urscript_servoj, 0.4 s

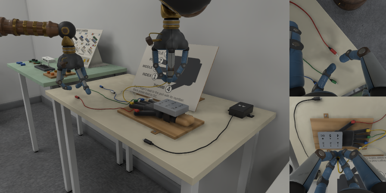R joints 34 56 -82 86 56 -95 3, 721 -132 164, 0 0 -100, 71 70 0, 5, tips 0 -12 178, 13 0 179, 0 13 179, -12 0 178. L joints 77 51 -107 104 48 -85 36, 558 355 46, 0 -1 -100, -100 -4 0, 21, tips 0 20 163, 140 0 163, 0 -21 163, -146 0 158. Torso joints 503. Base. Camera 89 -667 373, 65 69 -33, 73 -69 0
servoj([0.5931, 0.9860, -1.4236, 1.5013, 0.9745, -1.6547, 0.0590]) # right
rq_move(248) # right
set_thumb([0.000, -0.012, 0.178]) # right
set_index([0.013, 0.000, 0.179]) # right
set_middle([0.000, 0.013, 0.179]) # right
set_ring([-0.012, 0.000, 0.178]) # right
servoj([1.3417, 0.8831, -1.8626, 1.8065, 0.8376, -1.4915, 0.6354]) # left
rq_move(227) # left
set_thumb([0.000, 0.020, 0.163]) # left
set_index([0.140, 0.000, 0.163]) # left
set_middle([0.000, -0.021, 0.163]) # left
set_ring([-0.146, 0.000, 0.158]) # left
set_torso([0.503])
set_base([0.000, 0.000, 0.0000])

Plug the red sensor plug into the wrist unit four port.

servoj([0.5940, 0.9470, -1.4497, 1.4591, 0.9287, -1.5962, 0.0360]) # right
rq_move(255) # right
set_thumb([0.000, 0.005, 0.167]) # right
set_index([-0.015, 0.002, 0.159]) # right
set_middle([0.001, -0.016, 0.159]) # right
set_ring([0.014, 0.000, 0.160]) # right
servoj([1.3303, 0.8620, -1.8949, 1.7425, 0.8078, -1.4329, 0.6233]) # left
set_index([0.146, 0.000, 0.157]) # left
set_base([0.000, 0.000, -0.0003])
